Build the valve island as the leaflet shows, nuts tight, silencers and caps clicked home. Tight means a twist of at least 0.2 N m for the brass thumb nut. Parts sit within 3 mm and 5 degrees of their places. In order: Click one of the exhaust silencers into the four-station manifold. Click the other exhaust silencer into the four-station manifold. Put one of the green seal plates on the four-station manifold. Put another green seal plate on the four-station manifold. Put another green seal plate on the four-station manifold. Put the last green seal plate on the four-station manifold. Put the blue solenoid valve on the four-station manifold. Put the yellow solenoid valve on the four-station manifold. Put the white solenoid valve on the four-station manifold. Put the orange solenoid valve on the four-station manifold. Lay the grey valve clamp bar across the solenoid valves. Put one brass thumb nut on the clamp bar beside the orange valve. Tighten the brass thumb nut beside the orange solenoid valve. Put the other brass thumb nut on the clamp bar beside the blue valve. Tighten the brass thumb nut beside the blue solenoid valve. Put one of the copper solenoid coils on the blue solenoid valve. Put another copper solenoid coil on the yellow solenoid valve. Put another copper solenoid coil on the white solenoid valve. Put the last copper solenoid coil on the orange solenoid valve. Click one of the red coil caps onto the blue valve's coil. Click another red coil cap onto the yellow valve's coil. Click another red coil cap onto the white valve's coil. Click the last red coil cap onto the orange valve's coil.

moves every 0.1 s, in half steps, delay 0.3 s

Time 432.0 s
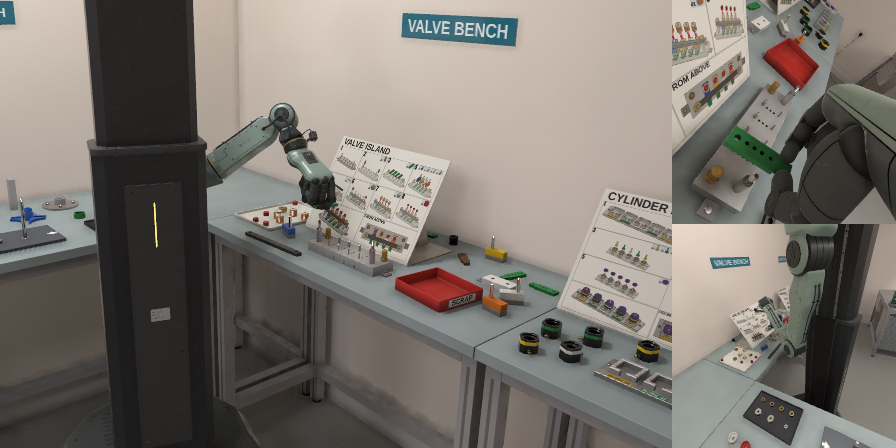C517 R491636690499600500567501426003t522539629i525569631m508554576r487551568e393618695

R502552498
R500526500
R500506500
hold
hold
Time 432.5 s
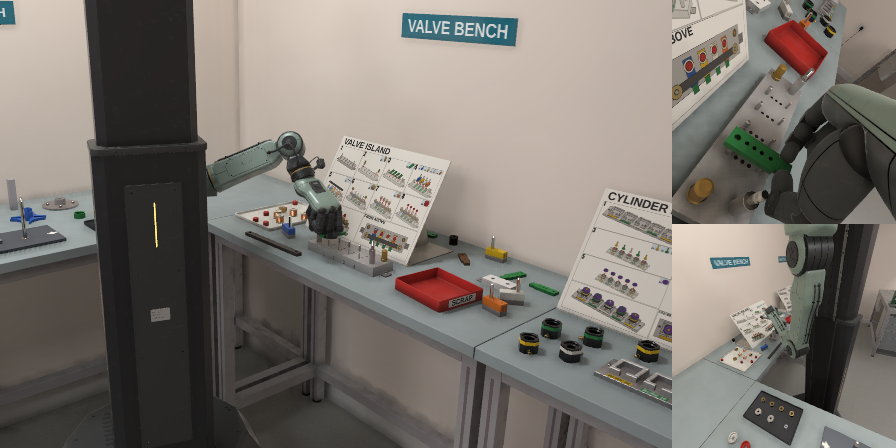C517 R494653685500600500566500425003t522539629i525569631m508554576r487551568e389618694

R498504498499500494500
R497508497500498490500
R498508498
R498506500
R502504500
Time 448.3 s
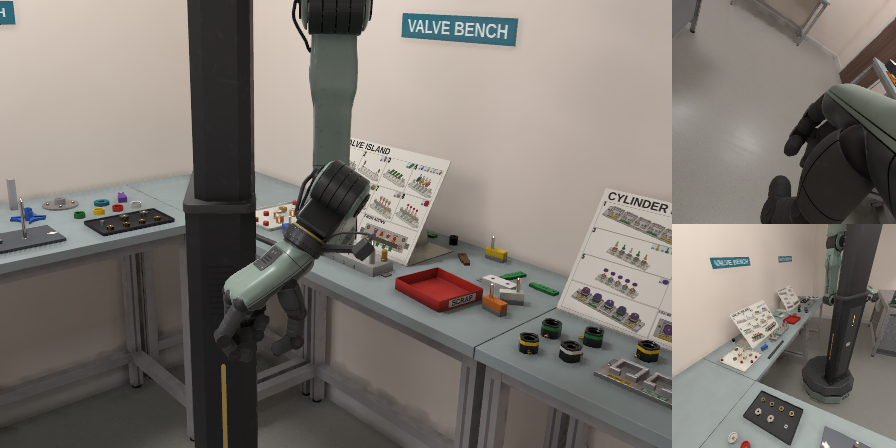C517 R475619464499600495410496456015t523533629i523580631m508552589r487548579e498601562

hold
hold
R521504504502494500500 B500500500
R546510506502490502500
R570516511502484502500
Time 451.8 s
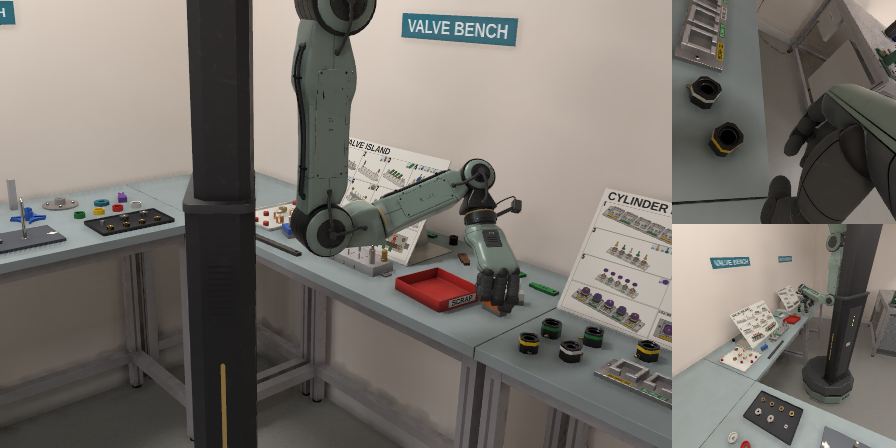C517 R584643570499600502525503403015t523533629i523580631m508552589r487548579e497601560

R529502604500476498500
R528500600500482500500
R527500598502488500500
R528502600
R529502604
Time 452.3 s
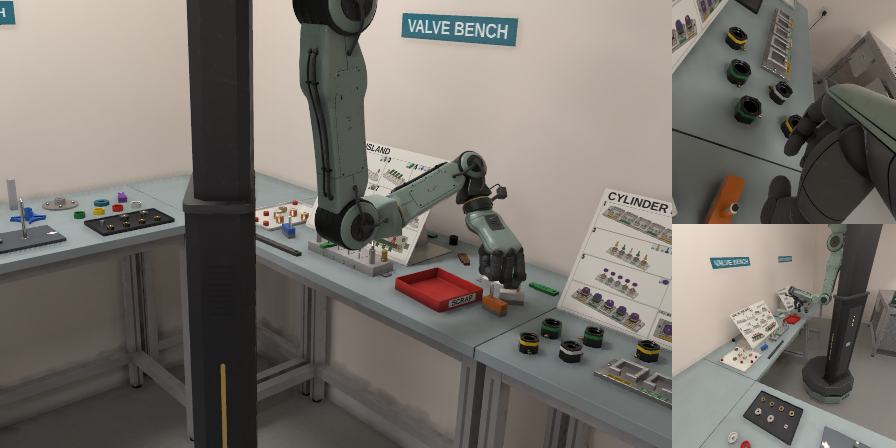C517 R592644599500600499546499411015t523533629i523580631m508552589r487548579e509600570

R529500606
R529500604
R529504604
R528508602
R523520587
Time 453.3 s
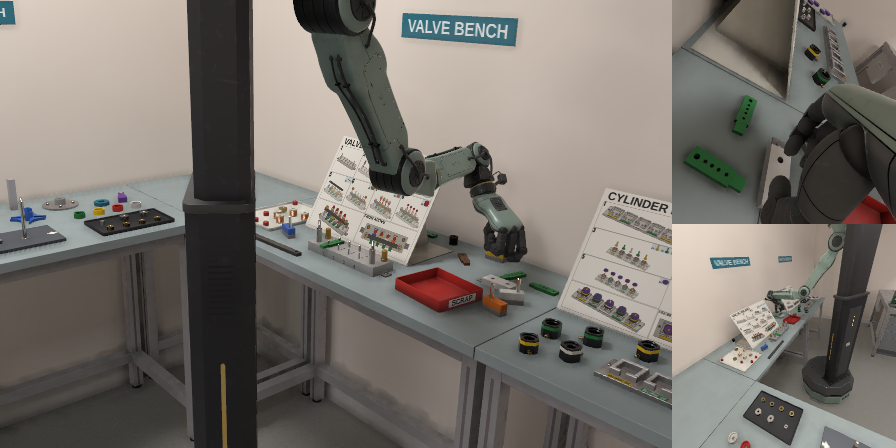C517 R606651649500600499548499412015t523533629i523580631m508552589r487548579e534582608

hold
hold
hold
R511518504
R518534508
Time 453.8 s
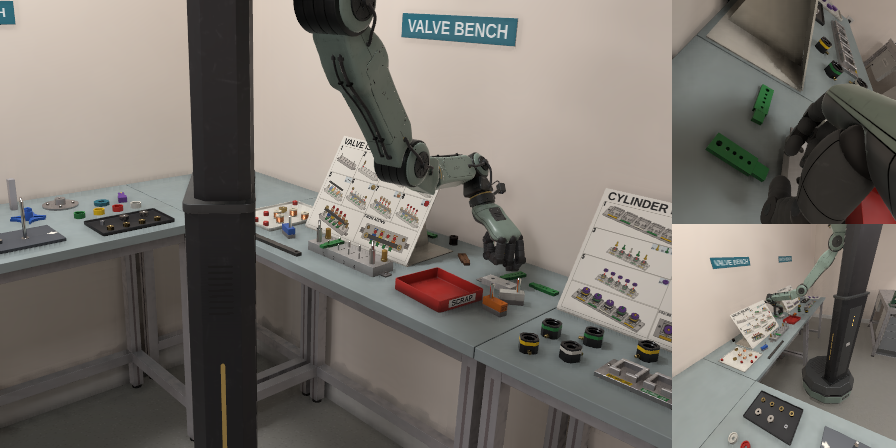C517 R606656651500600500548500412015t523533629i523580631m508552589r487548579e536580609

R516540507
R507536505
R502520502500500500500
R500504500
hold
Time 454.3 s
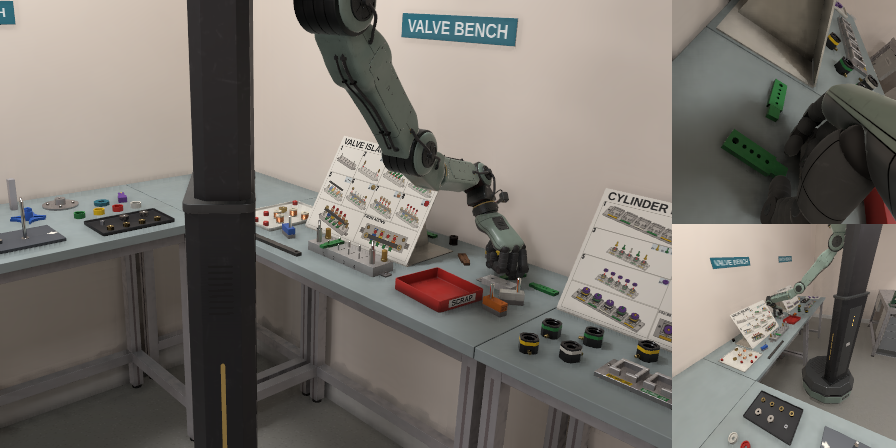C517 R609665652500600500548500412015t523533629i523580631m508552589r487548579e541574615

hold
Rt500502500i500499501
Rt499505500i500496501
Ri500495500
Rt500503500i501495500
Ri501495500
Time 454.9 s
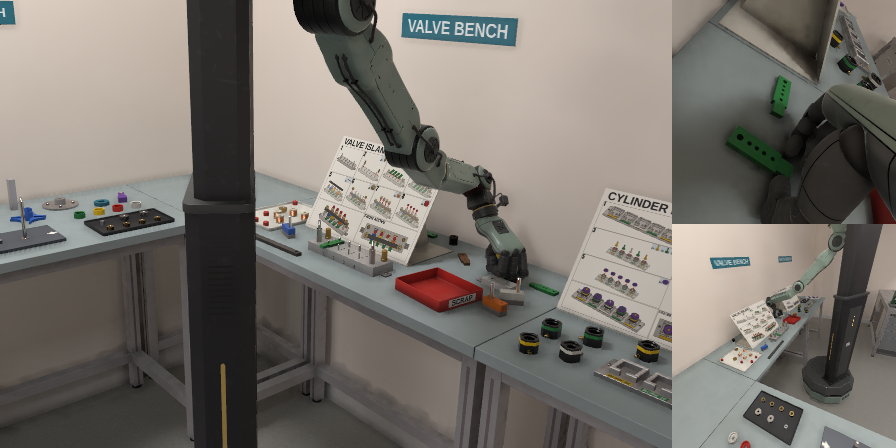C517 R609665652500600500548500412013t523534629i523579630m508552589r487548579e541573615

Rt500501500i500495501
Rt500502500i500496501
Rt500503500i500495501
Rt500500499i500499499
Rt501503497i501497497m500500498r500500498
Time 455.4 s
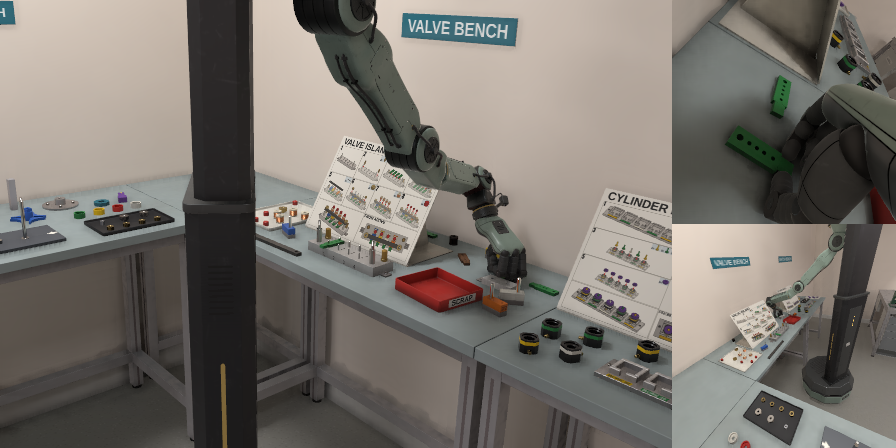C517 R609665652500600500548500412005t522538629i524571631m508552589r487548579e541573615

Rt501506496i501495496m500500496r500500496
hold
Rt500506498i501494498m500500496r500500497
R500500500m500500496r500500497
Rm500500496r500500497
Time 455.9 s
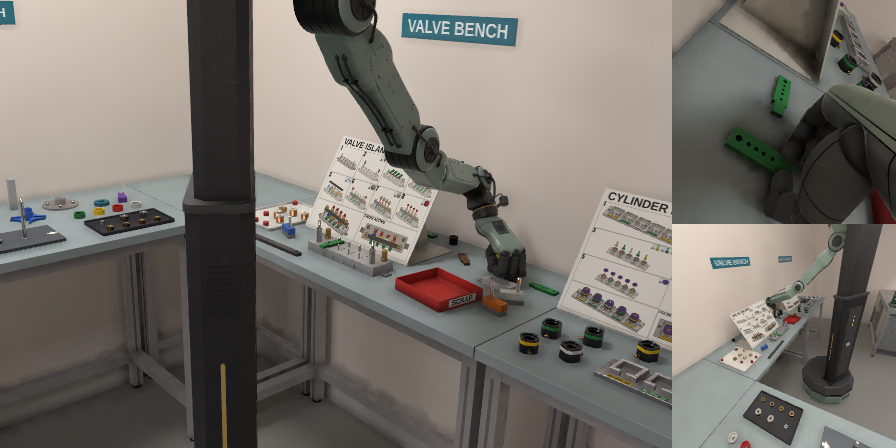C517 R609665652500600500548500412003t522539628i524569630m508552586r487548576e541573615

Rt501507498m500500496r500501497
Ri501494497m500500496r500501497
R500500500
R500492500i501493497m500501497r500501497e503488503
R500476500e503472503
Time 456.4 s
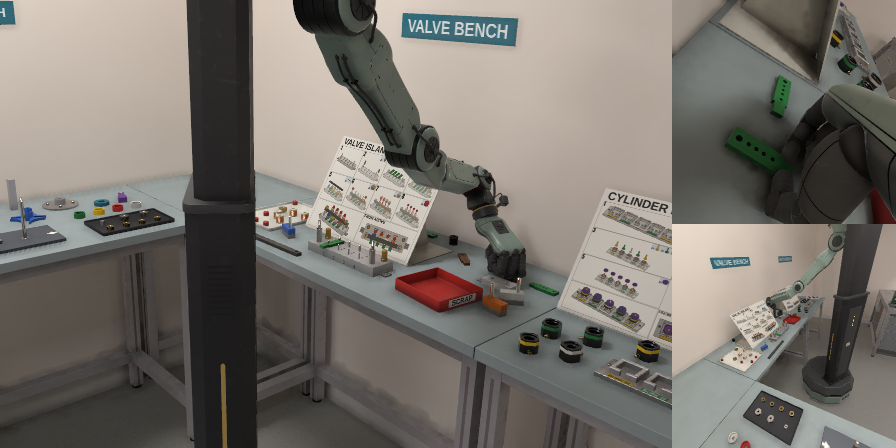C517 R609665652500600500548500412003t522539628i524569630m508552580r487549571e541573615

R500458500e500462500
R500450498m500501499r500502499e497460497
R500446498e497460497
R500450500e498460498
R500456502e500458502
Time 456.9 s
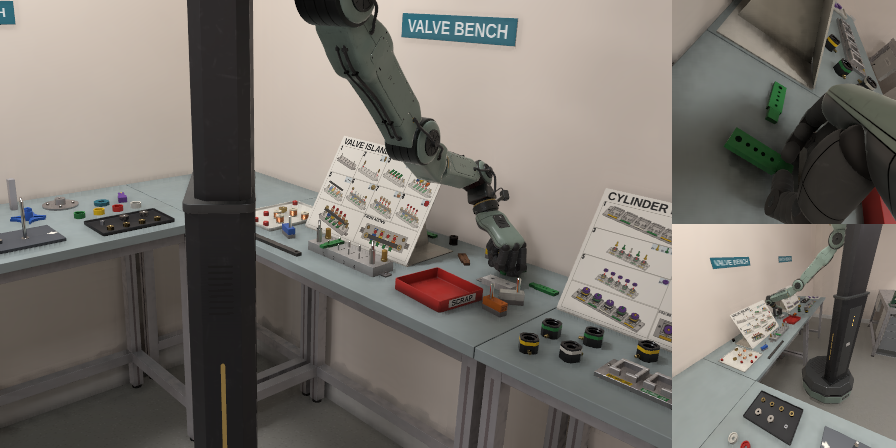C517 R609658652500600500548500412003t522539628i524569631m508553576r487550568e541566615

R500466500e503452505
R500480500e506456509
Re505480505
hold
hold
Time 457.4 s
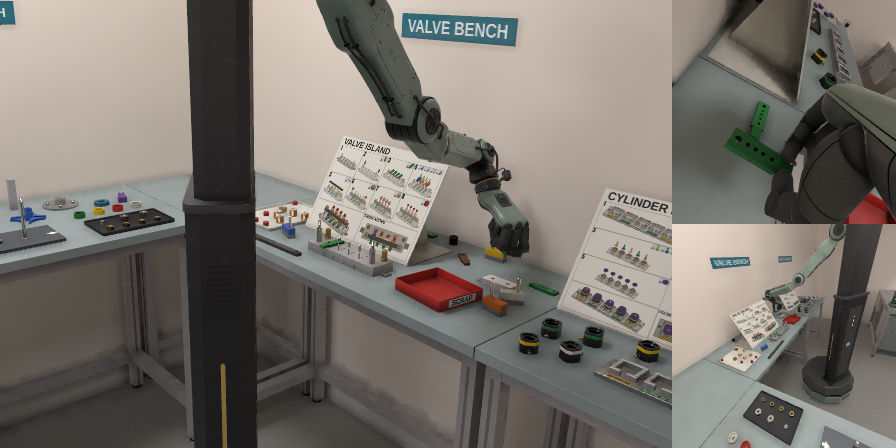C517 R609647652500600500548500412004t522539628i524569631m508554576r487552567e541554616

hold
hold
R483492496
R466484493500498498500
R451484490
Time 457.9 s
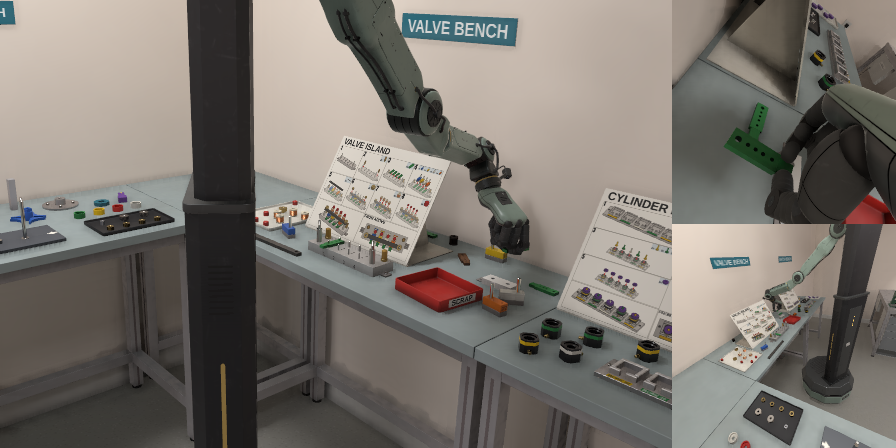C517 R609647652500600500548500412004t522539628i524569631m508554576r487552567e542554616

R440482488502498498500
R432484488502498498500
R421484486502496498500
R407482485500496498500
R395482490500496498500
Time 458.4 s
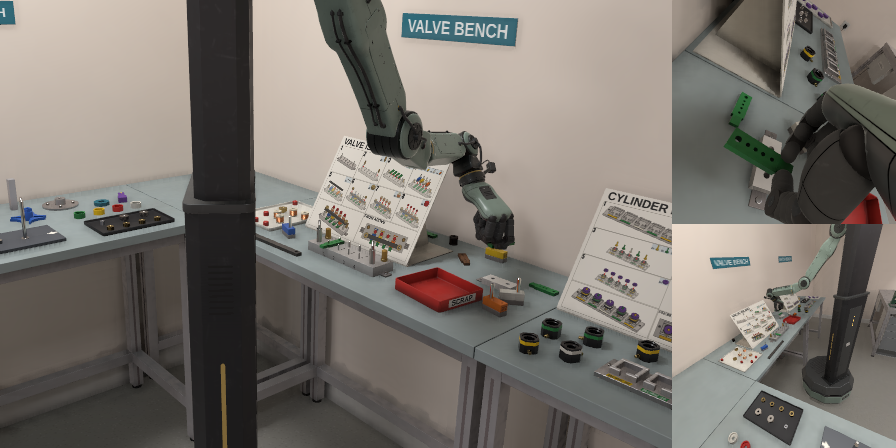C517 R595642650502600501549500413004t522539628i524569631m508554576r487552567e528567604

R389484499500494498500
R390490514500494500500
R394496529500496500500
R401504546498496500500
R406510559498494502500
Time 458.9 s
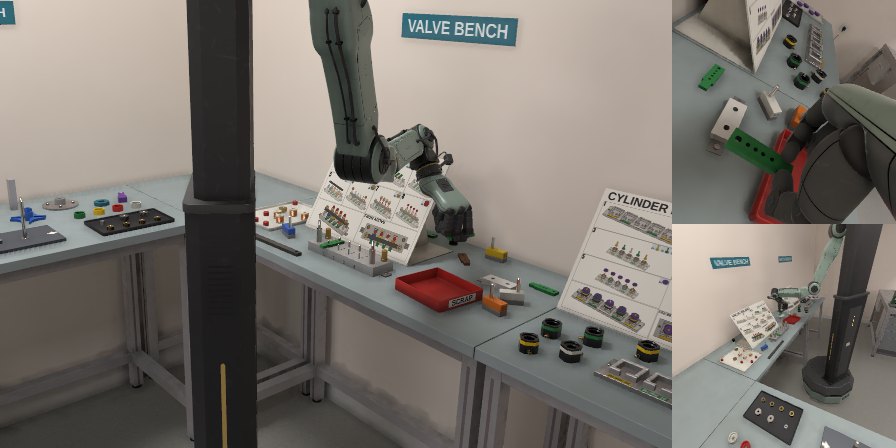C517 R567637649505600502554499416004t522539628i524569631m508554576r487552567e511576593

R409512563498494502500
R407514561498496502500
R403518554498496502500
R400520546498494502500
R398522539498494502500
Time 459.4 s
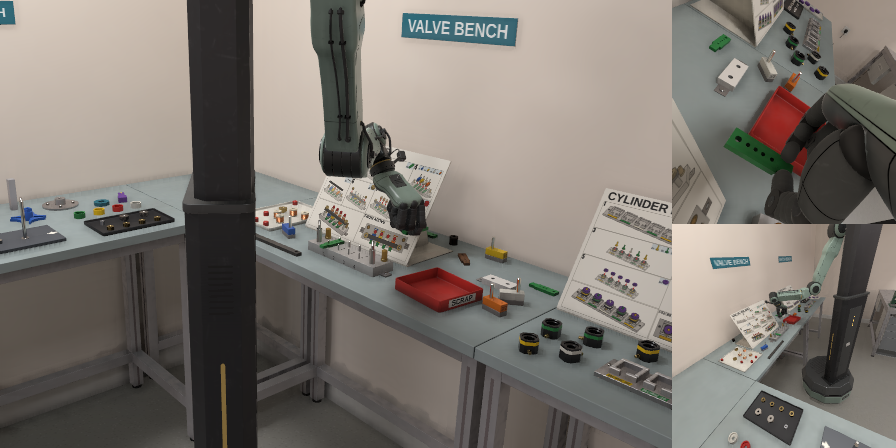C517 R542640664506600500558497418004t522539628i524569631m508554576r487552567e504573602

R396524531499494504500
R399526524499494504500
R402528521499494504500
R420530517499496504500
R445530512499496504500
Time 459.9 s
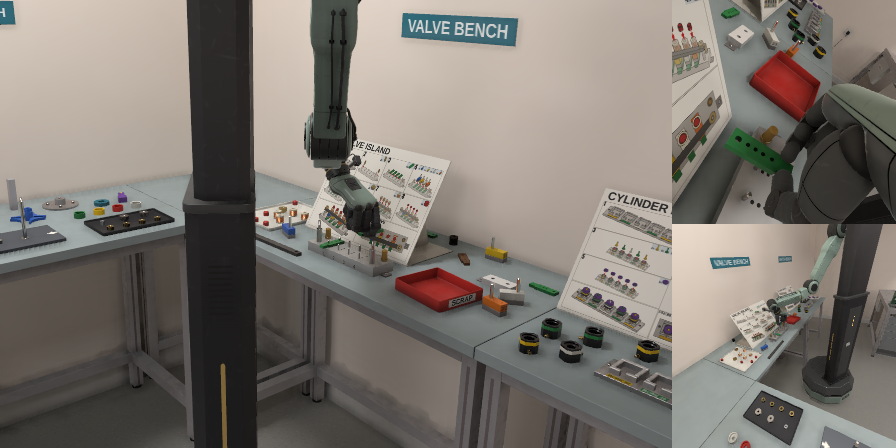C517 R514647674505600499562496422004t522539628i524569631m508554576r487552567e494567614

R471520506499498504500
R490508502
R498500500
hold
hold
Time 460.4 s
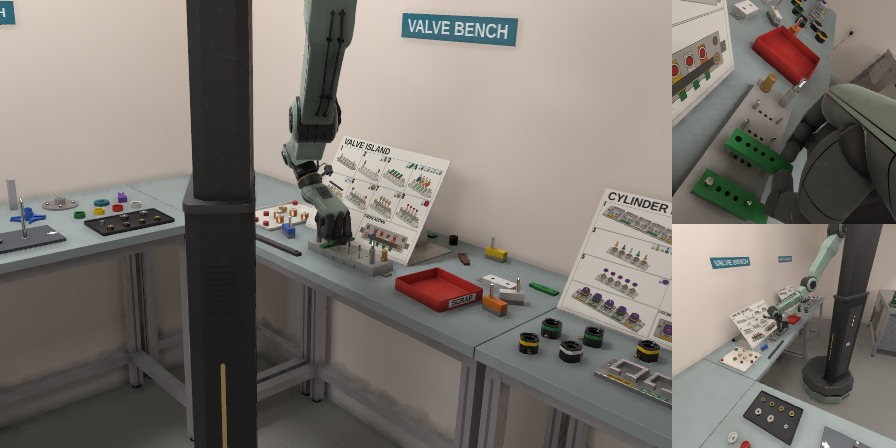C517 R501653677503600498564496423004t522539628i524569631m508554576r487552567e488561622

Rt501506498i502493496
hold
R502504502502500498500
R502508502501498496500
R500508500
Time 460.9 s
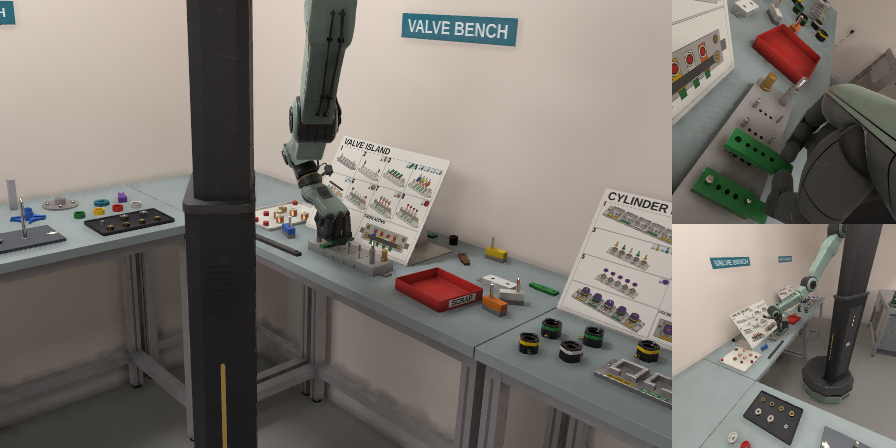C517 R500653677502600498564497423004t522539628i525569630m508554576r487552567e488561622

R500508500
R502506500502500500500
R504504499
R502504500
R500504502
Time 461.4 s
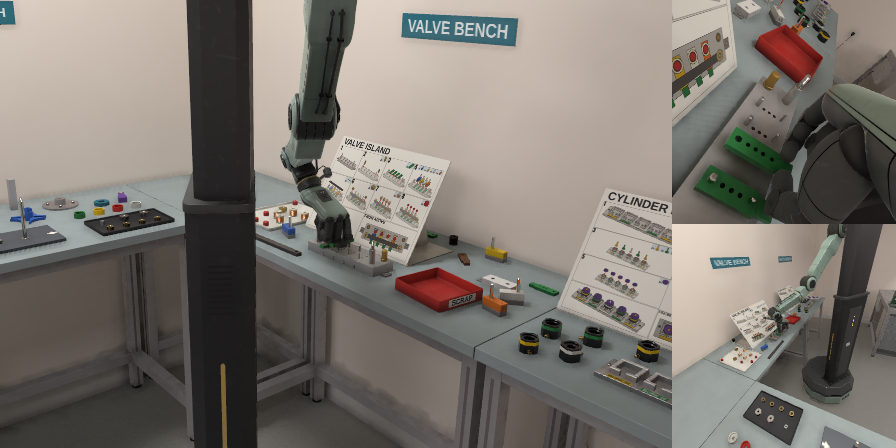C517 R501655677504600498565496424003t522539628i525569630m508554576r487552567e487560623

R499502504
R497502503
R498502500
R500500498
R502500500
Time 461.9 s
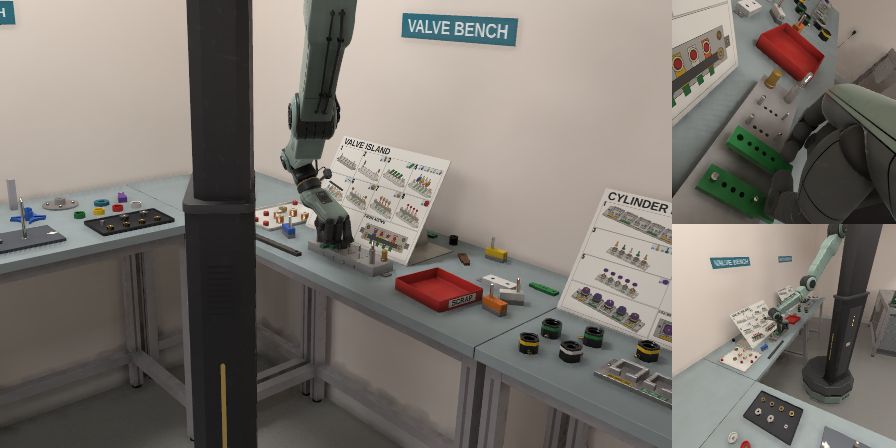C517 R501656677505600499565496424004t523539629i525569630m508554576r487552567e487560624

R502502500
hold
hold
R500504500
R500506500
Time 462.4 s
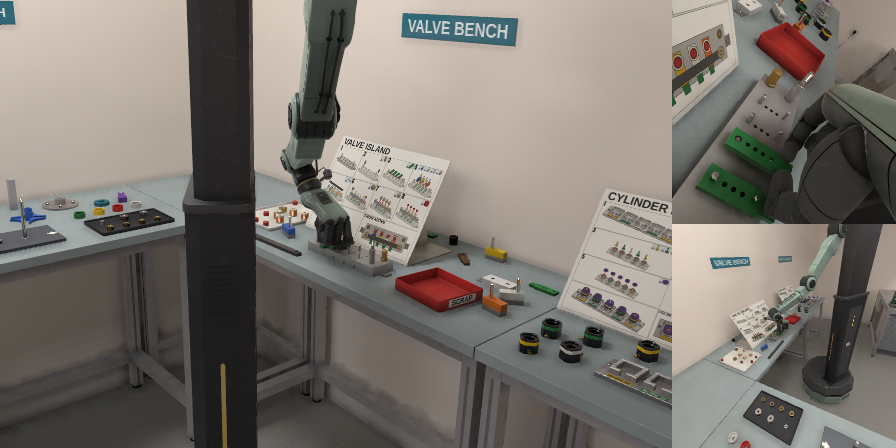C517 R501656677505600499565496424003t523539629i525569630m508554576r487552567e487560624

R500504500
R500502500
hold
hold
R500500500t500503499i500496498
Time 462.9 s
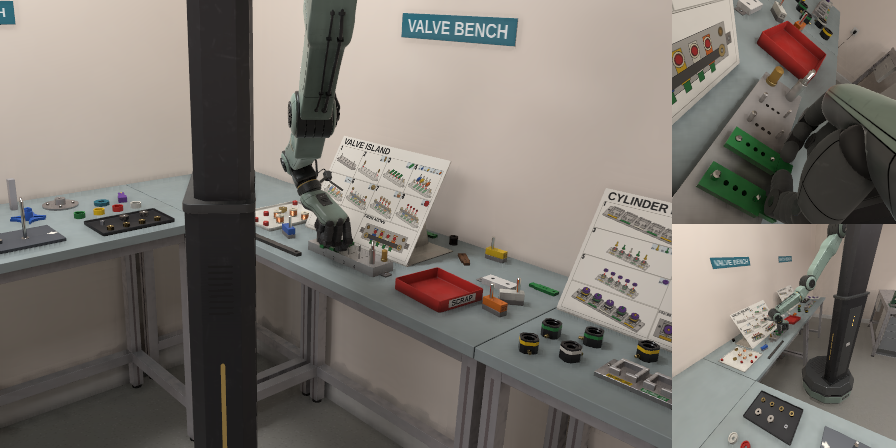C517 R501657677505600499565496424004t523539629i525569630m508554576r487552567e487559625

R500502500t500501500i500499500
Rt500499500i500501500
R500502500
Rt500499500i500501500
Rt500498500i500501500
R500500500t500494501i500505499m500500501r500500501
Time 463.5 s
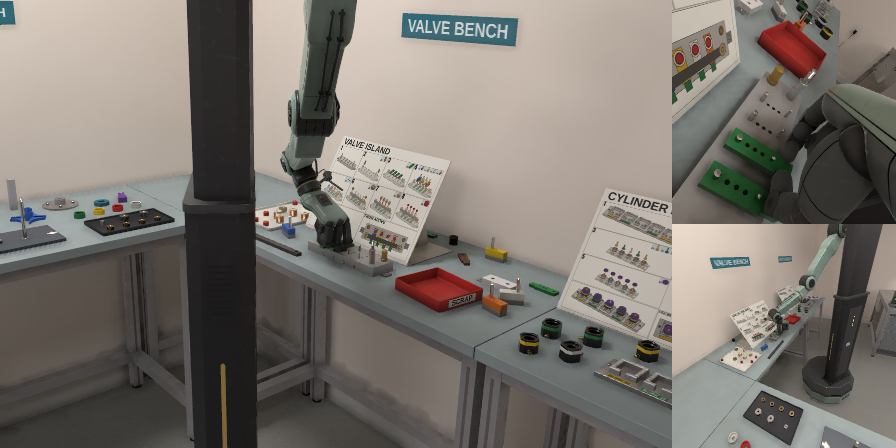C517 R501658677504600499565496424005t522538629i525570631m508554576r487552567e487558625

Rt500493500i499508499m500499506r500498505
Rt500493501i499506500m500499507r500499506
Ri499503501m500500507r500499506
R500500500t500493501i499503500m500500507r500499506
R502484500498496498500t500493501m500499506r500498505
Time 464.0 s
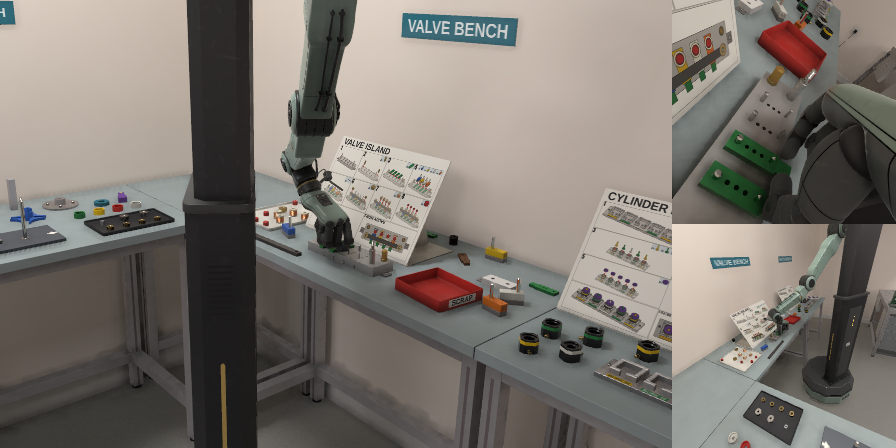C517 R501657677504600499565497424012t522534628i525577630m508553579r487551571e487558625

R503468497498492498500r500498504
R513462495500488500500t500501500m500500502r500499502
R528462490500484500500t500505500
R540464487500482500500t500505500
R555472482500476500500
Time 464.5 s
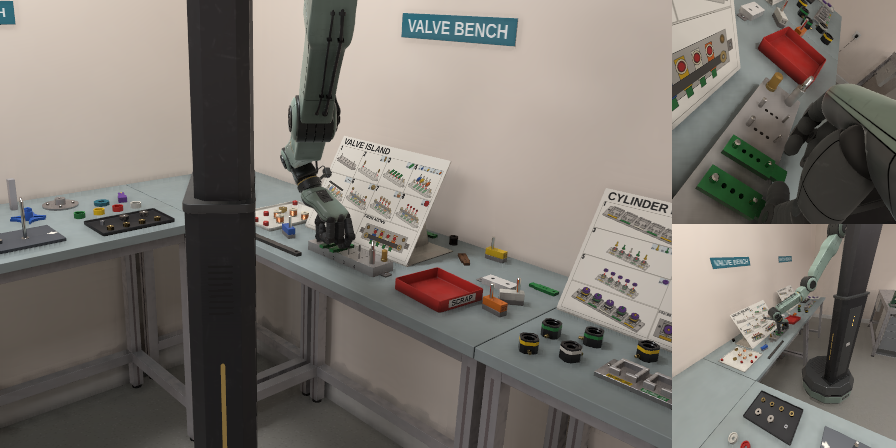C517 R502653677505600499568496427021t522526629i523581630m508552589r487548579e488564618

R579482477500470500500
R598494471500466500500t500501500
R606504469500462500500
R605510467500462500500
R603510467502462498500
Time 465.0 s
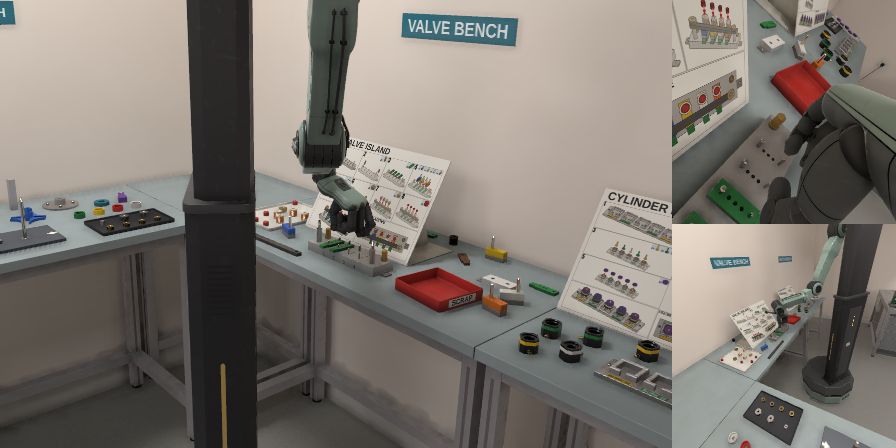C517 R517645672503600500583497444016t522531629i523581630m508553589r487548579e495574600

R604510469502462498500
R604510469500462498500
R604510469502462498500
R606512469502464498500
R606512469502464498500
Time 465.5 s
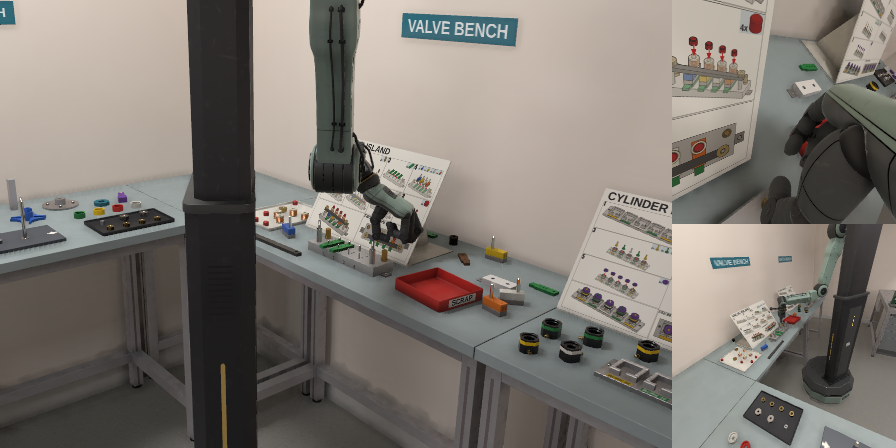C517 R546648664501600500597499477016t522532629i523581630m508553589r487548579e502580581

R604510469502462498500
R602510470500462498500
R602508470500464498500
R600508470502466498500
R596510471502466498500
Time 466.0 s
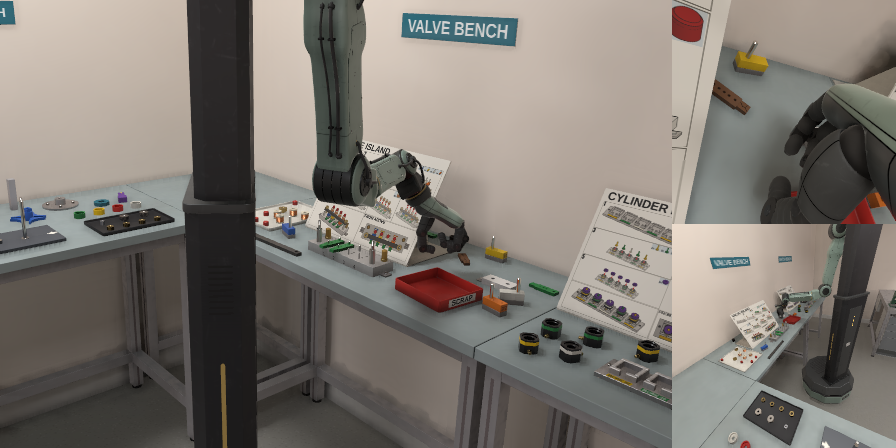C517 R574651656500600501599500512016t522532629i523581630m508553589r487548579e505581572

R593508474502468498500
R589508475500470498500
R589508475500470498500
R588508473500470498500
R588506473500470498500
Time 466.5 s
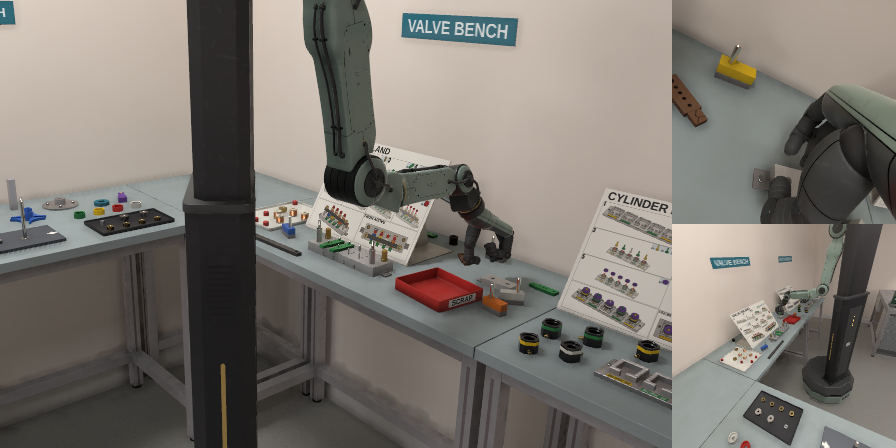C517 R600654648500600500590500543016t522532629i523581630m508553589r487548579e514580574

R583506476502470500500
R571506478502474500500
R552504485500484498500
R523500493500492498500
hold
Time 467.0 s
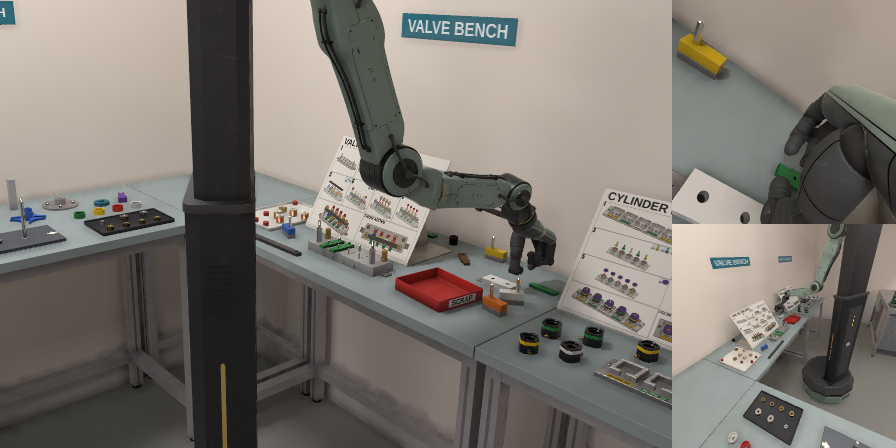C517 R623656641500600500574500567016t522532629i523581630m508553589r487548579e533574578

hold
hold
hold
R493520508
R486536513498502500500
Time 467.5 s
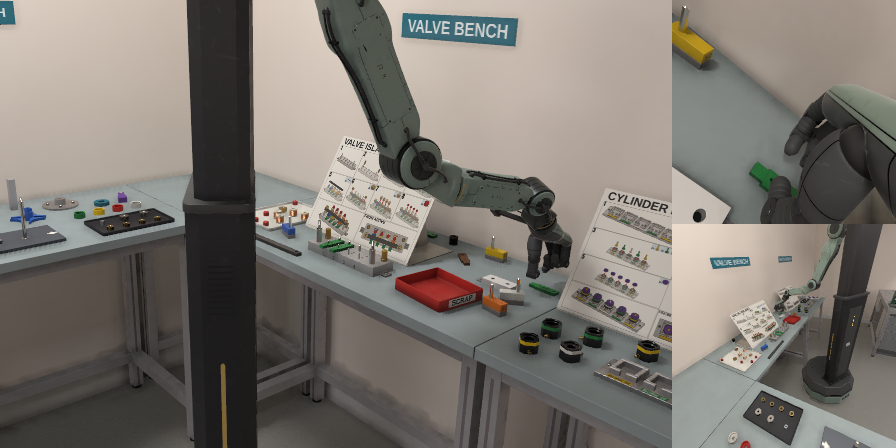C517 R628656640500600500570499572016t522532629i523581630m508553589r487548579e536573579

R488542511
R493536508
R498522502
R500506500
hold
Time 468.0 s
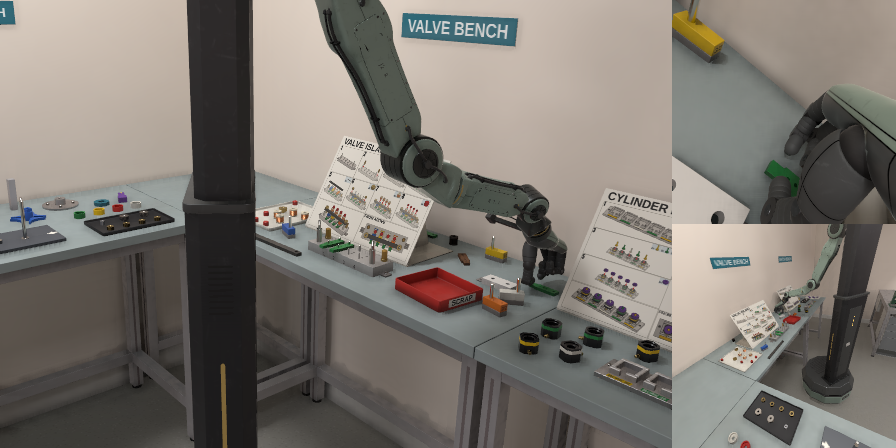C517 R626664642500600499570501571016t522532629i523581630m508553589r487548579e539571581

Ri499501501
Rt500501500i500499501
Rt500505500i500496501
hold
Ri501496501
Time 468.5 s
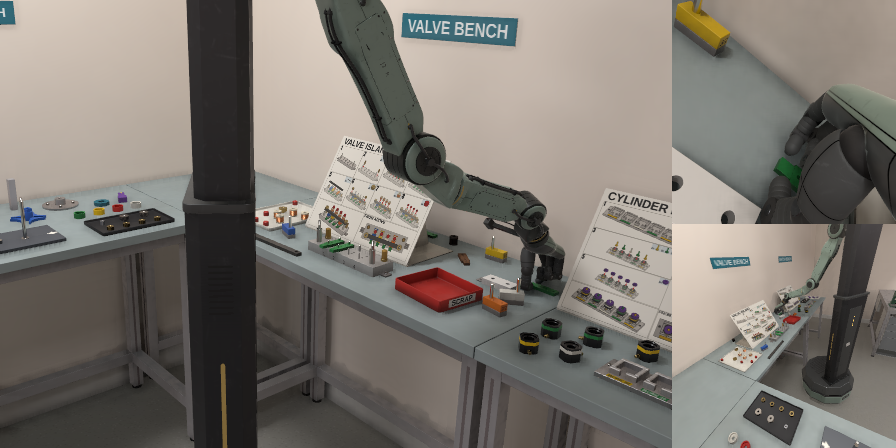C517 R626665642500600500570500571015t522532629i523580630m508553589r487548579e539571582

Ri501496501
Rt500501500i501495500
Rt500502500i500495500
Rt500503500i500495500
Rt500498500i500500501
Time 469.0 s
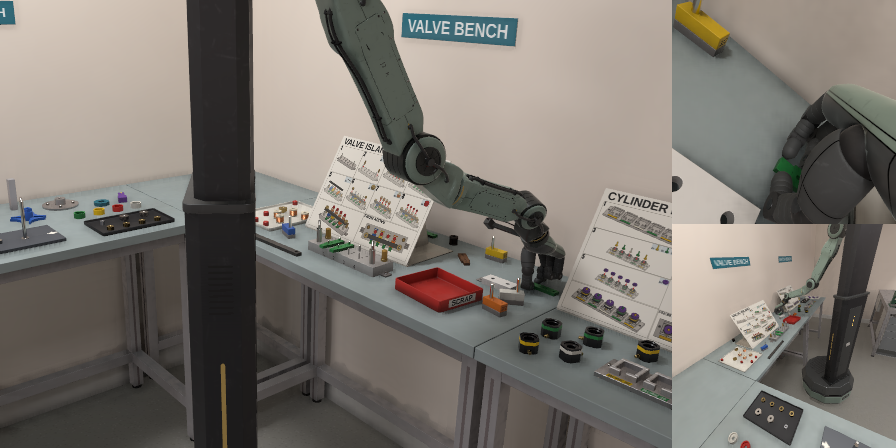C517 R626665642500600500571500571006t522537629i524573630m508553589r487548579e539571582

Rt500501498i500499499m500500499r500500499
Rt501504497i501497498m500499496r500500497
Rt501506497i501495497r500500496
Rm500500496r500500496
Rt500506499i500495499m500500496r500500497
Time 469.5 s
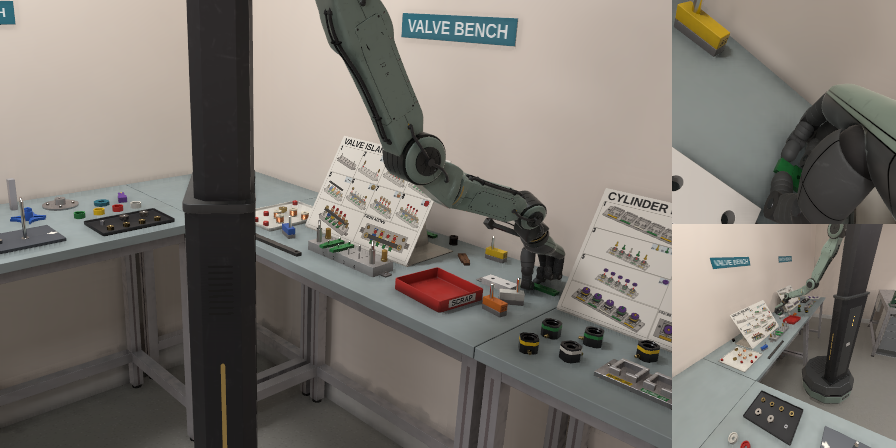C517 R626665642500600500570500571004t522538628i525570629m508553588r487548578e539571582

Rm500500496r500500497
Ri501494498m500500496r500500497
Rt501507498i501493498m500500496r500501497
R500498500m500500496r500501497
R500482500500496502500
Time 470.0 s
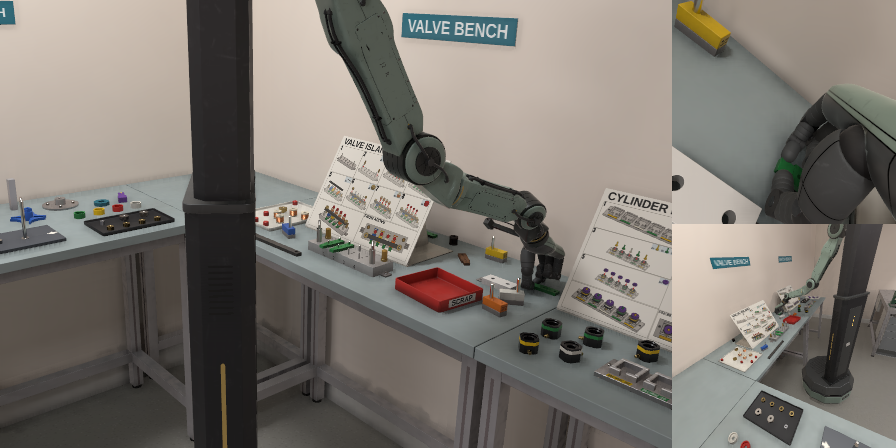C517 R626665642500600500570500571003t522539628i524570630m508552581r487548572e539571582

R498460500500492500500t501507497m500501498r500501498
R489436504500484500500
R471426506500476500500
R448428513500472500500i501494496m500501499r499502499
R424442518500470502500
